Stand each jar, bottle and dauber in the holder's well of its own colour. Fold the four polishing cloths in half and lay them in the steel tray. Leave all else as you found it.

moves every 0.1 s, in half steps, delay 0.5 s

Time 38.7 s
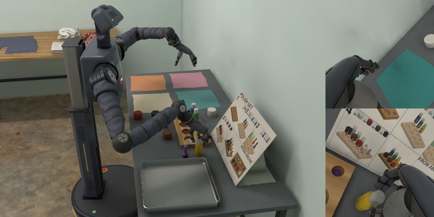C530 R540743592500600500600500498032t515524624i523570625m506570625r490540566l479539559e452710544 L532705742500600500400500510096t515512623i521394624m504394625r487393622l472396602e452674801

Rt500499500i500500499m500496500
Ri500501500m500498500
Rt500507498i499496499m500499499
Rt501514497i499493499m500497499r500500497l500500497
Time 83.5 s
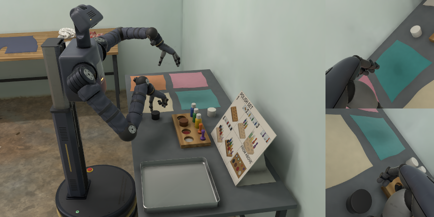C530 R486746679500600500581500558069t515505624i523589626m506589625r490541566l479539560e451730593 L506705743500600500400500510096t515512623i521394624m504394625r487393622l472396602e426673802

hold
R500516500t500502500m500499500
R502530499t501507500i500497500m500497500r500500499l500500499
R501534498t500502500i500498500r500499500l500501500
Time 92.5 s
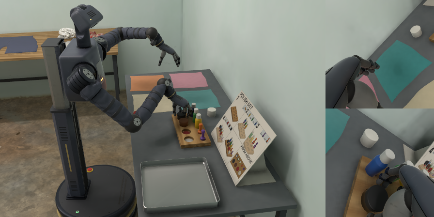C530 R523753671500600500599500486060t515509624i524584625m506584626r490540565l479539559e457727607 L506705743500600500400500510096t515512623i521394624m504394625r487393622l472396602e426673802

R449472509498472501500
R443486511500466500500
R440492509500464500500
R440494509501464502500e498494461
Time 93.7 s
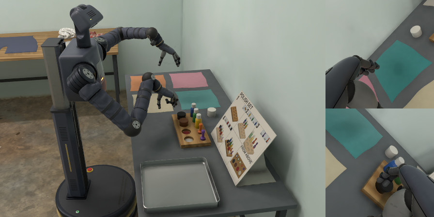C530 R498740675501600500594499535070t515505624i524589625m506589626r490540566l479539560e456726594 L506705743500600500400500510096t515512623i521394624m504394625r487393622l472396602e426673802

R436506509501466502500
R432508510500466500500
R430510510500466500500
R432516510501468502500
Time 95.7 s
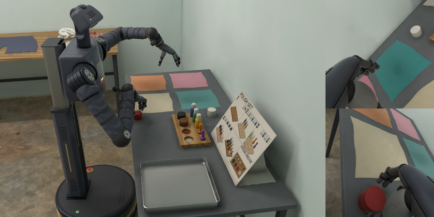C530 R458755680500600500548500588060t515512624i523586625m506586625r490540565l479539559e444732582 L506705743500600500400500510096t515512623i521394624m504394625r487393622l472396602e426673802

hold
Rt500505500i500495500m500495500
hold
Rt500505500i500495500m500495500
Rt500504500i500495500m500495500
Rt500504500i500495500m500495500
Rt500504500i500495500m501495500
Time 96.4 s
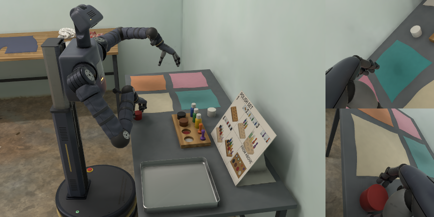C530 R458756680500600500548500588064t515508624i524586625m506586625r490540566l478539560e444732582 L506705743500600500400500510096t515512623i521394624m504394625r487393622l472396602e426673802

Rt500504500i500501500m501495500
Rt500502500i500499500m500499500
Rt501509499i499495499m500496499r500500498l500500498
Rt501516498i499491499m499493498r500500497l501500497
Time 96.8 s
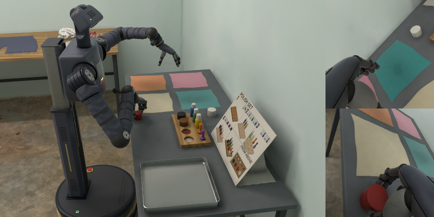C530 R458755680500600500548500588051t515514624i524579625m506579625r490540566l478539560e444732582 L506705743500600500400500510096t515512623i521394624m504394625r487393622l472396602e426673802

Rt501517497m500492498r500500497
Rt501518497i499490499m500490498r500500497l501501497
Rr500500497
Rr500500497l500500498
Rr500500497l500500498
hold
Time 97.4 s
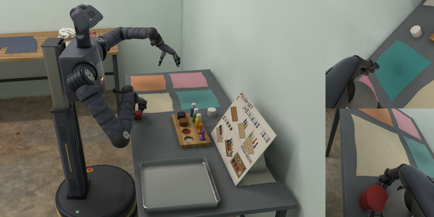C530 R458755680500600500548500588046t515516624i523577625m506576625r490540564l479539557e444732582 L506705743500600500400500510096t515512623i521394624m504394625r487393622l472396602e426673802

Rr500501497l500501498
R500492500
R500480500
R507464494500504500500r499501499l500501499
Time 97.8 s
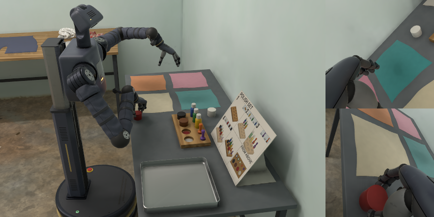C530 R458755680500600500548500588045t515517624i523576626m506576626r490540560l479540555e444732582 L506705743500600500400500510096t515512623i521394624m504394625r487393622l472396602e426673802

R516452483500510500500e522482498
R531454469500516500500t502519496i499489498l500501499
R546466455500522500500r500501499
R556476446500528500500
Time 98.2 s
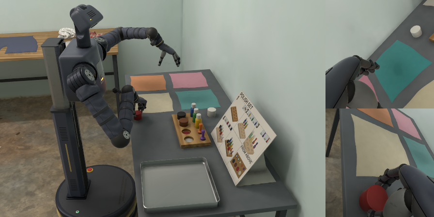C530 R458754680500600500548500588045t515516624i523576626m506576626r490541557l479541552e444732582 L506705743500600500400500510096t515512623i521394624m504394625r487393622l472396602e426673802

R559482443500530500500
R561486443498528501500
R564490444498528501500
R564492446500530500500
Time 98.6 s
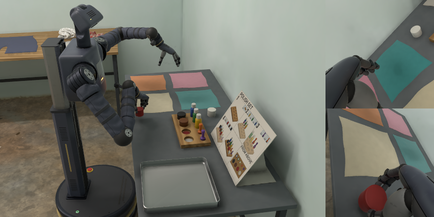C530 R464745674500600500558500582044t515517624i524576626m506575625r490542557l478542551e447728580 L506705743500600500400500510096t515512623i521394624m504394625r487393622l472396602e426673802

R566494445499530498500
R567496447499530498500
R567496449499528498500
R570498453500528500500
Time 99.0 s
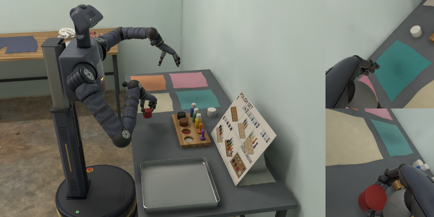C530 R477742662499600500574501568044t515517624i524576626m506575625r490542556l478542551e446724572 L506705743500600500400500510096t515512623i521394624m504394625r487393622l472396602e426673802

R573502454500530500500
R573502456500530500500
R571504456498528499500e513488501
R572504460498528499500e518488506
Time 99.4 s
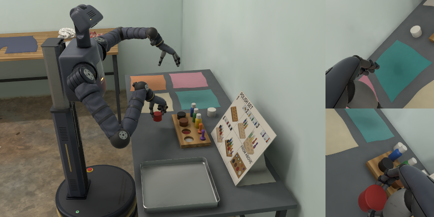C530 R492741651500600500587500550044t515517624i524576626m506575625r490542556l478542551e445722567 L506705743500600500400500510096t515512623i521394624m504394625r487393622l472396602e426673802

R576506466499526498500
R571512473500520500500
R561518482500514500500
R545520490499510498500
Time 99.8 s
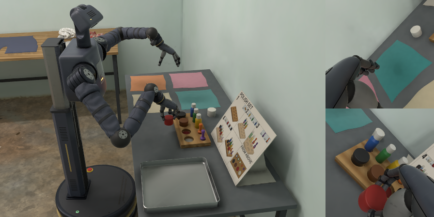C530 R508742641499600500595501530044t515517624i524576626m506575625r490542556l478542551e447720567 L506705743500600500400500510096t515512623i521394624m504394625r487393622l472396602e426673802

R530518494499506498500
R516512498
hold
hold
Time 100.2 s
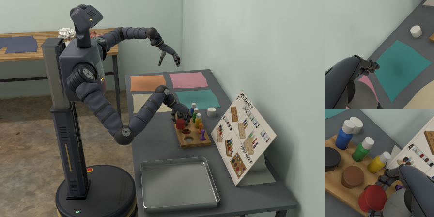C530 R523744635499600500599501515044t515517624i524576626m506575625r490542556l478542551e451718570 L506705743500600500400500510096t515512623i521394624m504394625r487393622l472396602e426673802

hold
R499500498
R501502498
R503504497
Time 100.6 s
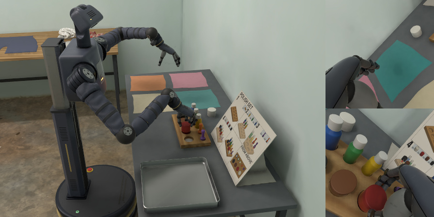C530 R527747635500600500599500513044t515517624i524576626m506575625r490542556l478542551e452719572 L506705743500600500400500510096t515512623i521394624m504394625r487393622l472396602e426673802

R504506499
R502508499
R502508499
R500510500
R500510500
R500512500
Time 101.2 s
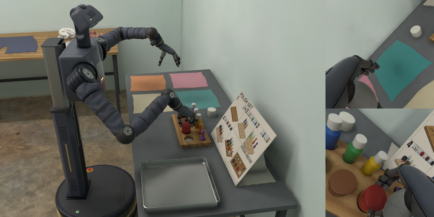C530 R528748634500600500599500512044t515517624i524576626m506575625r490542556l478542551e452719572 L506705743500600500400500510096t515512623i521394624m504394625r487393622l472396602e426673802

R500510500
R500510500
R500508500
R498508501
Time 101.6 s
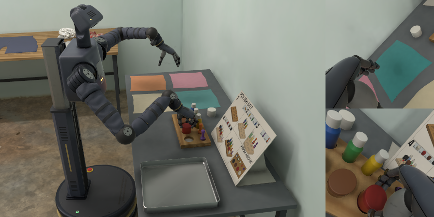C530 R528750634500600500599500513044t515517624i524576626m506574625r490542556l478542551e451720572 L506705743500600500400500510096t515512623i521394624m504394625r487393622l472396602e426673802

R500498500
R500498500
hold
hold
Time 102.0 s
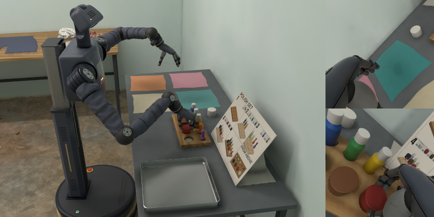C530 R528752634500600500599500512044t515517624i524576625m506574625r490542556l478542551e451720572 L506705743500600500400500510096t515512623i521394624m504394625r487393622l472396602e426673802

hold
hold
Rt501511499i500494500m500495499
Rt500501500i500499500m500499500
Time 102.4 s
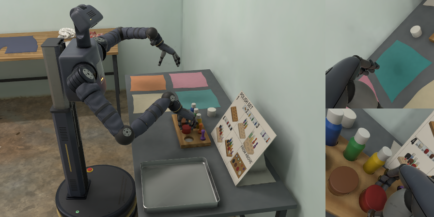C530 R528752634500600500599500512044t515517624i524576625m506574625r490542556l478542551e451720572 L506705743500600500400500510096t515512623i521394624m504394625r487393622l472396602e426673802

Rt500499500i500501500m500501500
Rt500498500i500503500m500503500
Rt500497500i500504500m500504500
Rt500494500i500507500m500509500r500499502l500499501
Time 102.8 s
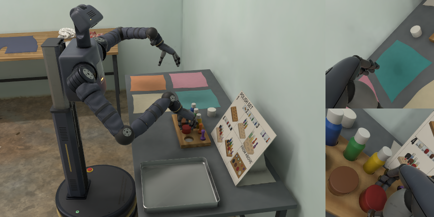C530 R528752634500600500599500512044t515517624i524576626m506574625r490542556l478542551e451720572 L506705743500600500400500510096t515512623i521394624m504394625r487393622l472396602e426673802

Rt500494500i500506500m500508500r500499504l500498503
Rt500496500l501498506
Rr500499506l500499504
Rl500500502
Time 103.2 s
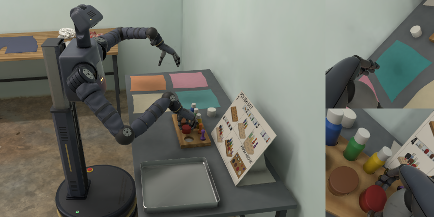C530 R528752634500600500599500512050t515514624i524579626m506577626r490542556l478542551e451720572 L506705743500600500400500510096t515512623i521394624m504394625r487393622l472396602e426673802

Rr500499505l500500502
Rr500500502
Rr500500502
Rl501500501
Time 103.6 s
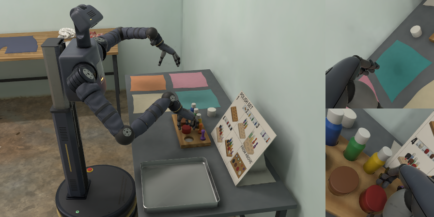C530 R528752634500600500599500513062t515508624i524585626m506585626r490541561l478540556e451720572 L506705743500600500400500510096t515512623i521394624m504394625r487393622l472396602e426673802

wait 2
Rl500499501 Li501500500r500507501l500501500
Li502500500m501500500r500533498l502518507
Lm502500500r502561474l505549500
Li502500500r502554453l507562474
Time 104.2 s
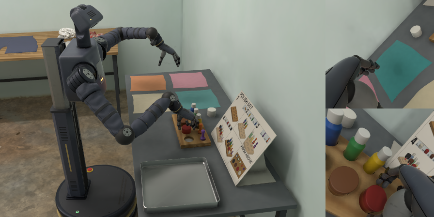C530 R528752634500600500599500512063t515508624i524585626m506585626r490540566l479540559e451720572 L506705743500600500400500510096t515512623i521394624m504394625r487393622l472396602e426673802

Lr504529453l505542454
hold
Ll501500481
Lr500500494l501500493
R500494500 L505500497t500493501i500510501m500508500
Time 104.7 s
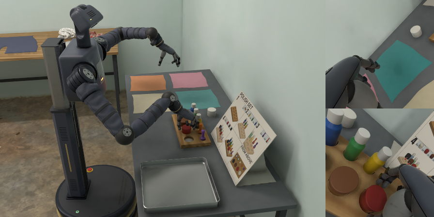C530 R528752634500600500599500512063t515508624i524585626m506585626r490540566l478539559e451720572 L506705743500600500400500510096t515512623i523395624m506394625r489454596l476447601e426673802

R498478501 L515502488t500488501i500515501m500512500
R497460497502500499500 L531506475500502500500t500488501i500513500m500512500
R493444489 L546510463t500494500i500504500m500505500
R487438474500502500500 L557512456500502500500t500494500i500502500m500505500
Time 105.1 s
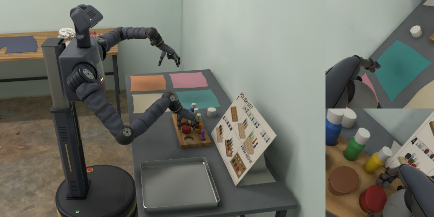C530 R528752634500600500599500512063t515508624i524585626m506585626r490540566l478539559e451720572 L506705743500600500400500510096t515512623i524395624m506394625r490460569l479461561e426673802

R478438454500504500500 L563514448500504500500i500503500m500502500
R471444437500506500500 L566518445t500487501i499507500m500506500r500499498l500499498
R467452428500506500500 L568522443499504498500t500497500i500501500m500501500r500499500l500499500
R466460424500506500500 L568526443t500502500i500498500m500501500l500500501
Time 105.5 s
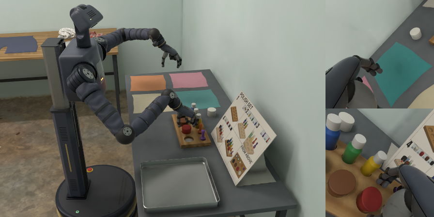C530 R527744633500600500599500512063t515508624i524585626m506585626r490540566l478539559e452718571 L512706738500600500401500511077t515500624i524410625m506407625r490460566l479461560e434675799

R467464422501506502500 L566528443499504498500r500500501
R467468420501506502500 L564530444e554512446
R468472417500506500500 L564532444501504498500e553506443
R470474417498506501500 L562532444e548514440
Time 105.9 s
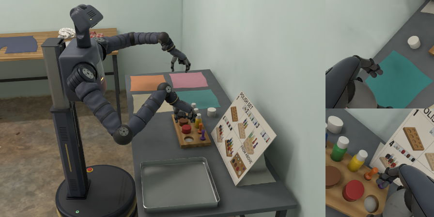C530 R522732621501600500600499509063t515508624i524585626m506585626r490540566l478539559e448714561 L526710727499600500401499513063t515490625i523414625m506411625r490459565l479460558e449680789

R470474417499506502500 L559534443499504498500e545516436
R470476417501506502500 L558540444500504500500
R471478414500506500500 L556542444499504498500
R471482413500508500500e427438451 L554546445499504498500
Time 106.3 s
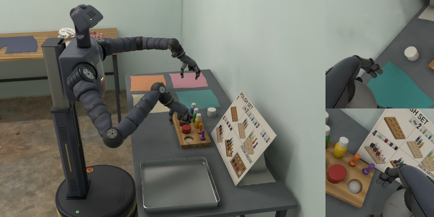C530 R515725604501600501600499504063t515508624i524585626m506585626r490540566l478539559e438708549 L540717715499600500401499516070t515495625i524411625m506411625r490459566l479461560e462683777

R471484413500508500500e426424455 L552552445499504498500
R473486412500508500500e424416462 L548556448499504498500
R473488412500508500500 L546560453499504498500
R474492418500506500500 L541562460
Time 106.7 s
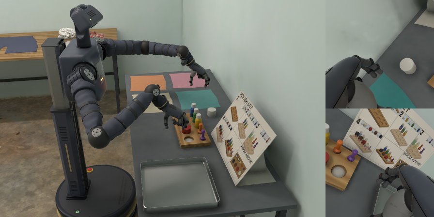C530 R509720586500600500600500500063t515508624i524585626m506585626r490540566l478539559e424698538 L553725703499600500402499519070t515496625i524411625m506411625r490459566l479461560e471686763

R479494429500506500500 L531560469
R485496444 L522552480
R489498459500504500500 L514540490
R493498473 L509524496
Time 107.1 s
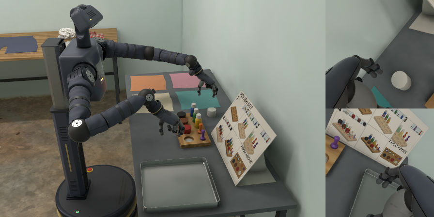C530 R503717567500600500600500494063t515508624i524585626m506585626r490540566l478539559e408680529 L564736692499600500402499522070t515496625i524411625m506411625r490459566l479461560e477690747

L504510499
hold
hold
L500514500t500497500i500503500m500503500
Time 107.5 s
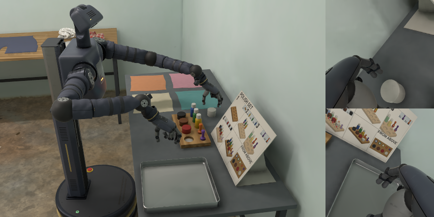C530 R499717555500600500600500490063t515508624i524585626m506585626r490540566l478539559e400657529 L569747687499600500402499522070t515496625i524411625m506411625r490459566l479461560e478693737

L500528500t500493500i500504500r500500499l500500499
L498536501t500498500i500502500r500501500l501500500
L501530502t500491500i500505500m500505500r500500499l500500499
R498500501 L501520502t500502500i500499500m501500500r500500501l500500501
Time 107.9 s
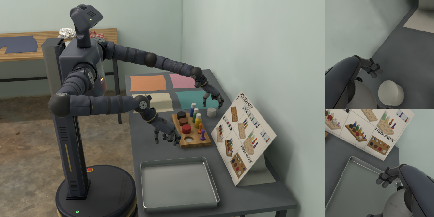C530 R499716553500600500599500490063t515508624i524585626m506585626r490540566l478539559e399655529 L569748686500600500402500522070t515496625i524411625m506411625r490459566l479461560e478694736

Li500499500r500499500l500500501
Lm500498500r500500501l501500500
hold
Lt500497500i500504500m500504500
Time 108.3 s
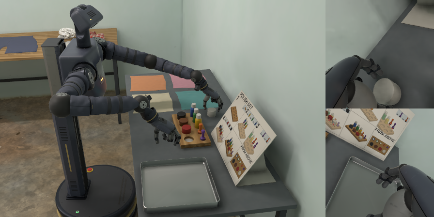C530 R499716553500600500599500490063t515508624i524585626m506585626r490540566l478539559e399655529 L569755686500600500402500522061t515490625i524415625m506414625r490460566l479461559e478697734

Lt500496500i500505500m500505500r500500499
Lt500496500i500505500m500505500
Lt500496500i500505500m500505500
Lt500496500i500505500m500505500
Lt500496500i500505500m500505500
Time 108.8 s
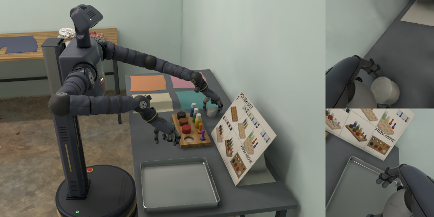C530 R499716553500600500599500490063t515508624i524585626m506585626r490540566l478539559e399655529 L569756687500600500402500522064t515493625i524414625m506414625r490460567l479461560e477697734

Lt500496500i500505500m500505500
Lt500496500i500501500m500502500
Lt500495499i500502499m500502499
Lt501488498i499505499m500505498r500500497l500500498
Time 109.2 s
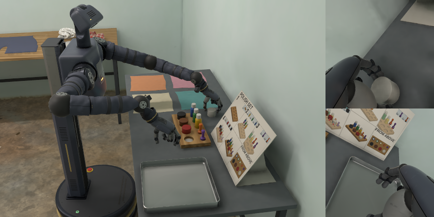C530 R499716553500600500599500490063t515508624i524585626m506585626r490540566l478539559e399655529 L569756687500600500402500522052t515488625i524421625m506420625r490460566l479461559e477697734

Lt501483497i499509499m500508498
Lr500500497l500500497
Lt501482497i499510499m500510498r500500497
Lr500500497l501499498
Lr500500497l501499498
hold
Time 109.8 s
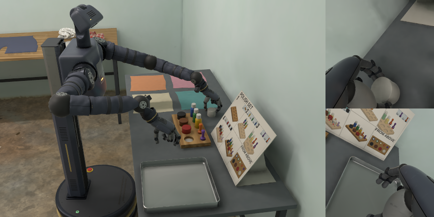C530 R499716553500600500599500490063t515508624i524585626m506585626r490540566l478539559e399655529 L569756687500600500402500522045t515484624i524424625m506424625r490460564l479461558e477697734

Lm500509498r500499497l500500498
L498498501
L498484499r500499498l500500498
L498468499
